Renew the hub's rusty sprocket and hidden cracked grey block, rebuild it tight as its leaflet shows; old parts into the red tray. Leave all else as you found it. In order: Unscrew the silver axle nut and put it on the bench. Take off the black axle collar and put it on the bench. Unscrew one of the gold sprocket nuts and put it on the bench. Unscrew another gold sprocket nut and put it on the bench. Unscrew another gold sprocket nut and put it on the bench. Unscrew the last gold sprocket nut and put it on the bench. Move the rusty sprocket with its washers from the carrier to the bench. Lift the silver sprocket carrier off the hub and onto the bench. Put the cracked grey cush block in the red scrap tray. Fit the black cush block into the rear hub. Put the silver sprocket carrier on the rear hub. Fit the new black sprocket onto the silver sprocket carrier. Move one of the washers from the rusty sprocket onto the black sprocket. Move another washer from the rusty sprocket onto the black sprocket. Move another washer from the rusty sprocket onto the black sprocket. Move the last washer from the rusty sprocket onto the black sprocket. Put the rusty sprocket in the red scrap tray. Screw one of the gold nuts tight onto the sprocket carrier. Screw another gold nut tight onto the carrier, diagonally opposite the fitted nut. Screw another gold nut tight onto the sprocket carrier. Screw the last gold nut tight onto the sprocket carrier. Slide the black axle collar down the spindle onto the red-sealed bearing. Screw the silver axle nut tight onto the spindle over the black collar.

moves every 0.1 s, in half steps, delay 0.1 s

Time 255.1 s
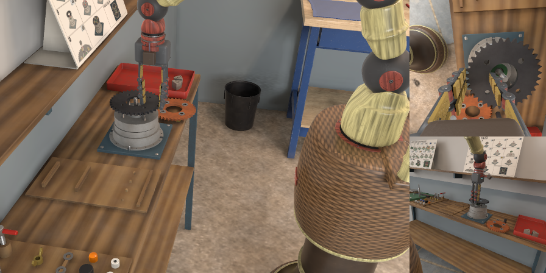C533 R468669553499600499402500518045e550543544

R497508502
R498510504501500502500
R497510502
R497510502
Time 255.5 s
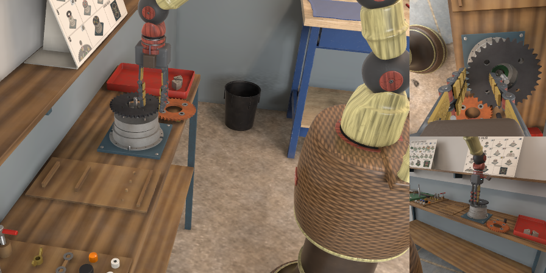C533 R468671553499600499402499518045e549544544

R495510503
R495510503
R495510503
R497508502
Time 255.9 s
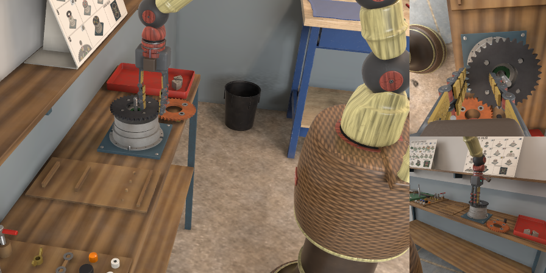C533 R468673553499600500402499518045e548545544

R497510502
R497510502
hold
hold
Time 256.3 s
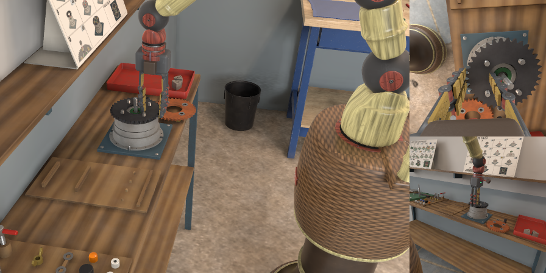C533 R468675553499600500402499518045e548545544

hold
hold
R495506503500500500510
R495506503500500500505
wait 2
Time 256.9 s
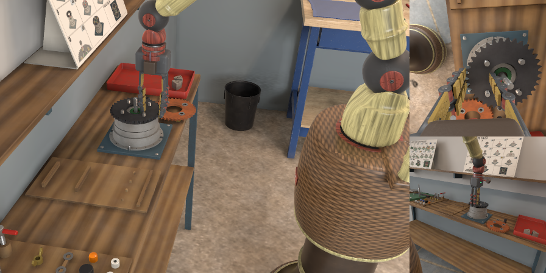C533 R468675553499600500402499518045e547546544

hold
hold
hold
hold
